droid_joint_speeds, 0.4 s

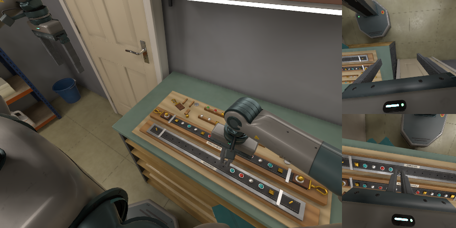R joints 77 60 -81 135 -96 93 -101, 433 -275 83, 0 0 -100, 7 100 0, 13. L joints 118 73 -84 124 -63 112 -123, 401 397 334, 0 0 -100, 0 100 0, 128. Torso joints 712. Base. Camera 118 -285 666, 54 39 -74, 51 -86 -8

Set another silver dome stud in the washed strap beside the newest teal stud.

[-0.10, 0.00, -0.05, -0.02, -0.13, -0.06, -0.01, 1.00, 0.00, 0.00, 0.00, 0.00, 0.00, 0.00, 0.00, 0.00, 0.000, 0.000, 0.000, 0.000]
